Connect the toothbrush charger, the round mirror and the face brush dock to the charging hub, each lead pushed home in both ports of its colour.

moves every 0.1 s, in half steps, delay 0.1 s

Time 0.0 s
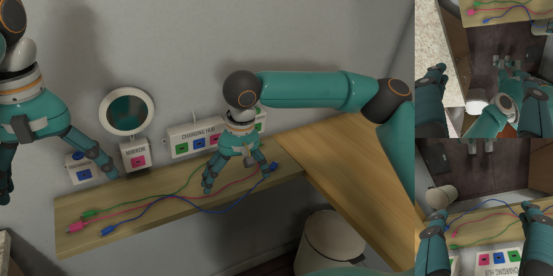C538 R515630372501600500403501475126t500425646i512574647m488574647e588582380 L445580326500600500597500524126t500575645i512426647m488426647e435552259

hold
B505499501
B517497504
B533495507
B546494510
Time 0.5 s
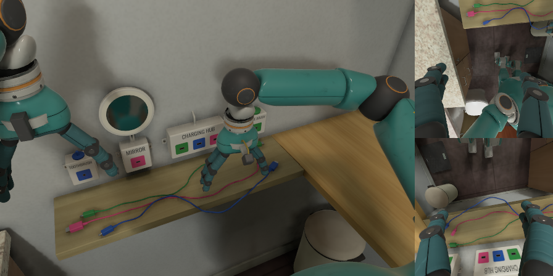C538 R514629376501600501403501475126t500425646i512574647m488574647e588582383 L444580328500600500597500525126t500575645i512426647m488426647e435552261

B552493511
B551493511
B544494510
B531496508
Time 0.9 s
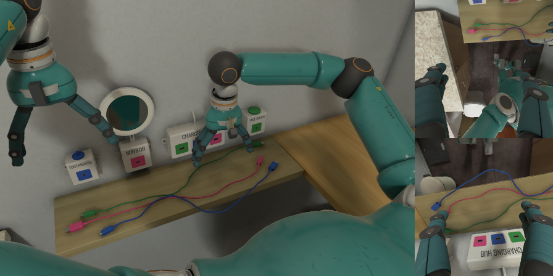C538 R508630398501600500404501472126t500425646i512574647m488574647e582582405 L439581349500600499596500528126t500575645i512426647m488426647e432552278

B514498504
hold
hold
hold
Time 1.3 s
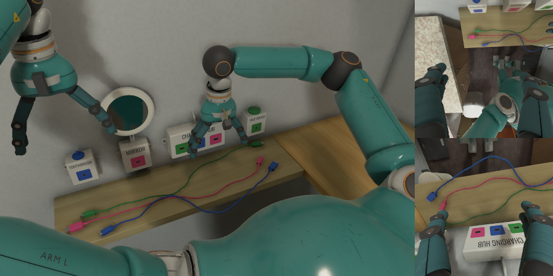C538 R506630403501600500404501471126t500425646i512574647m488574647e579582414 L438580353500600499596500529126t500575645i512426647m488426647e431552285

hold
hold
hold
hold
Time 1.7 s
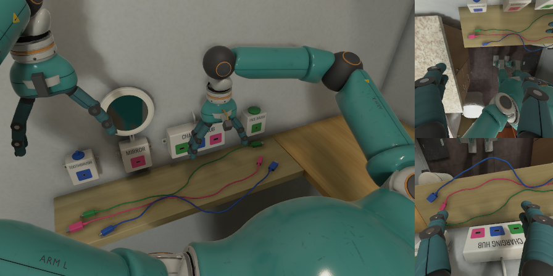C538 R506630403501600500404501471126t500425646i512574647m488574647e579582413 L438580353500600499596500529126t500575645i512426647m488426647e431552285

R504502500500502500500t500506500i500494500m500494500 L508520510505480480500t500493500i500507500m500507500e463530503
R510504504500504500500t500512500i500488500m500488500 L516544524511458460500t500488500i500512500m500512500e437556496
R516508505500508500500i500489500m500489500 L527556533508446444500t500488500i500512500m500512500
R523508505500512500500t500510499i500490499m500490499 L541556537506440433500t500490500i500511500m500511500
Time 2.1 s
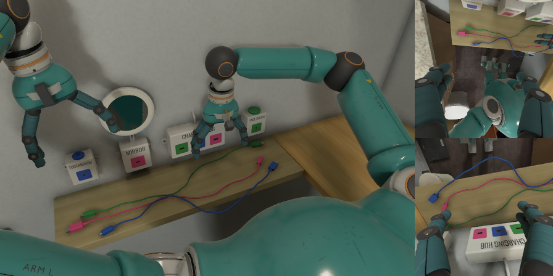C538 R507630403501600500404501473114t500433646i512565647m488565647e580582414 L441586356518598506586481547114t500566646i512435647m488435647e425558285

R527510505500516500500t500507500i500489500m500489500 L554552538499442429500t500493500i500511500m500511500e449570483
R525510506498516499500t500506500i500489500m500489500 L559546538492446429500t500495500i500511500m500511500e478540475
R524508507498516499500t500505500i500488500m500488500 L559542538487448426500t500495500i500511500m500511500e498516468
R525508506501516498500t500506500i500489500m500489500 L556542539484450422500t500494500i500511500m500511500
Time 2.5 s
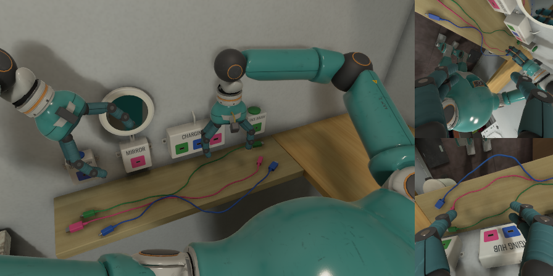C538 R513632404501600500401501484093t500442646i512553647m488553647e585583415 L454597364560577521539448576093t500558646i512448647m488448647e415571281

R525510506501516498500t500507500i500489500m500489500 L549548539480450422500t500493500i500511500m500511500
R524510507500518500500t500508500i500488500m500488500 L541554540473452422500t500492500i500511500m500511500
R524508507500518500500t500509500i500488500m500488500 L539558540467456423500t500491500i500512500m500512500
R525508506500516500500t500509500i500488500m500488500 L541564544460458424500t500491500i500512500m500512500
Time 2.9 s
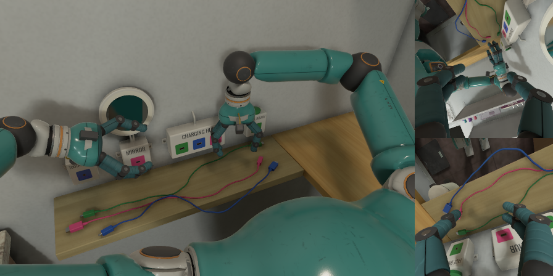C538 R518634406501600500400501497072t500450646i512539647m488539647e590584415 L465606373584538538479459589072t500550646i512460647m488460647e415573277

R523510505500516500500t500509500i500488500m500488500 L545566549453462427500t500491500i500512500m500512500
R522510506498516499500t500509500i500488500m500488500 L550566552446468427500t500491500i500513500m500513500
R522508506498516499500t500511500i500494500m500494500 L557560556441472431500t500489500i500512500m500512500
R524508507500518500500t500512500i500495500m500495500 L560552563434476436500t500488500i500506500m500506500
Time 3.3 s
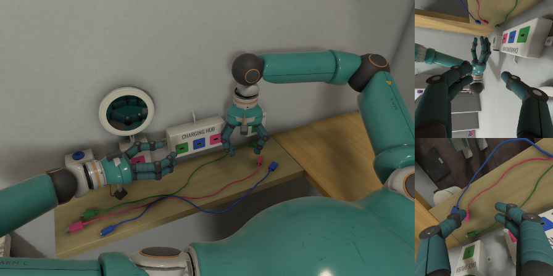C538 R523636407502600500400502509047t500461646i512526647m488526647e596584415 L475619385585507553447514584047t500539646i512474647m488474647e407583287

R525510506500516500500t500512500 L561542565429478444500t500487500i500505500m500505500
R523510505500516500500t500502499i500497499m500497499 L560532567423478453500t500487500
R523510505500516500500t500509498i500492498m500492498 L552526560419476464500t500495498i500506498m500506498
R524510507501518498500t500502500i500499500m500499500 L539522552414474473500t500497500i500501500m500501500
